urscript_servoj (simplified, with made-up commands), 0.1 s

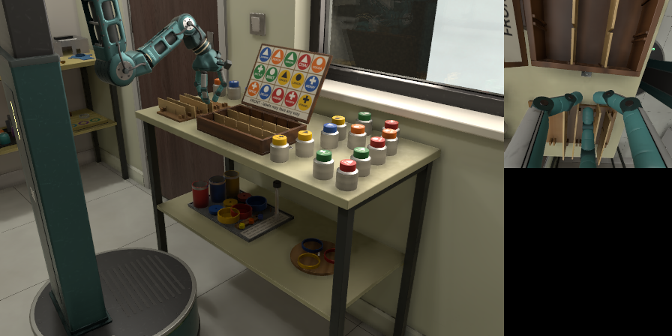R joints -12 -2 119 -19 -82 -156, 408 33 69, -3 -3 -100, -96 27 2, 21, tips 0 -19 152, 16 9 152, -16 9 153. Torso joints 685. Base. Camera -319 -1275 498, 51 75 -42, 82 -57 -1
servoj([-0.2166, -0.0350, 2.0712, -0.3276, -1.4328, -2.7264])
rq_move(219)
set_thumb([0.000, -0.019, 0.152])
set_index([0.016, 0.009, 0.152])
set_middle([-0.016, 0.009, 0.153])
set_torso([0.685])
set_base([0.000, 0.000, 0.0000])

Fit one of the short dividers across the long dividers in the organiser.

servoj([-0.3457, -0.0272, 2.0576, -0.2929, -1.4058, -2.7456])
set_thumb([0.000, -0.019, 0.153])
set_index([0.016, 0.010, 0.152])
set_middle([-0.016, 0.010, 0.153])
